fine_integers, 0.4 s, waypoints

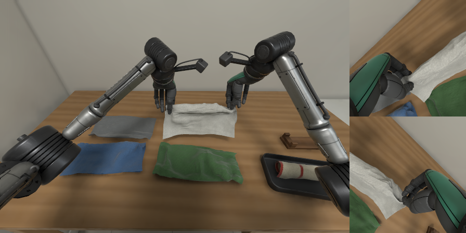R 537 -205 1034, -20 -1 -98, 98 6 -20, 0, tips 16 43 123, 21 55 126, 4 53 125, -13 48 122, -27 50 109. L 535 18 1018, -21 1 -98, -98 2 21, 0, tips 14 -39 123, 23 -50 125, 5 -50 125, -13 -47 122, -28 -49 109. Base. Head 0 35. Camera 129 0 1336, 76 0 -65, 0 -100 0
53739,-20503,103448,-20493,-21826,2091,0,1600,4308,12271,2074,5546,12577,431,5267,12493,-1289,4831,12151,-2748,5048,10948,53510,1783,101776,20950,-21336,-2245,0,1444,-3853,12287,2261,-5040,12511,456,-5005,12474,-1253,-4670,12194,-2773,-4865,10868,0,0,0,0,6182

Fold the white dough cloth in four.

50955,-20161,101931,-19844,-21303,3078,56,1791,6089,11471,2055,4414,12071,476,4661,12191,-1289,5004,12152,-2734,5207,10946,50628,2116,100167,20389,-20764,-3185,0,1700,-5714,11513,2015,-3900,12009,441,-4476,12172,-1253,-4757,12195,-2760,-4966,10968,-29,52,5,15,6182
